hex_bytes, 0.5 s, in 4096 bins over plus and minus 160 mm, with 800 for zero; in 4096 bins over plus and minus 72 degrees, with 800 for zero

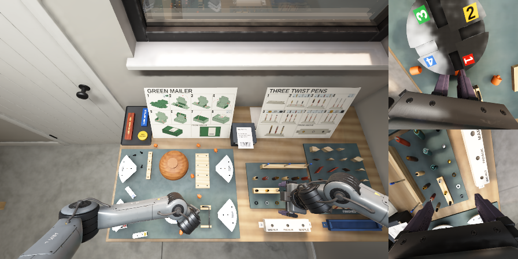R 359 783 4, 0 100 0, -17 0 -98, 94. L -20 931 -69, 0 100 0, 52 0 85, 22. Base. Head 0 69. Camera 1813, 0 93 36, 100 0 0

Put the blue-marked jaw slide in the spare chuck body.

8008008008008008000008037FF816803803801FEC800800800800800
